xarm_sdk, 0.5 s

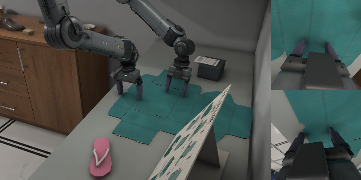R 263 18 17, 7 -2 -100, 95 -31 7, 90. L 465 79 19, -10 -11 -99, -96 25 7, 69. Base. Camera 478 -994 670, -16 84 -52, 98 19 0
right.set_servo_cartesian([263.2, 17.6, 16.7, 175.8, -0.2, 71.8])
right.set_gripper_position(814)
left.set_servo_cartesian([465.0, 79.2, 18.9, 175.8, -7.8, -104.1])
left.set_gripper_position(628)
base.move(0.0, 0.0, 0.0)

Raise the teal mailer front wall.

right.set_servo_cartesian([263.9, 16.0, 16.4, 175.9, -0.1, 71.8])
left.set_servo_cartesian([452.6, 84.8, 7.4, 173.0, -7.9, -103.2])
left.set_gripper_position(633)
base.move(0.1, 0.0, 0.0)
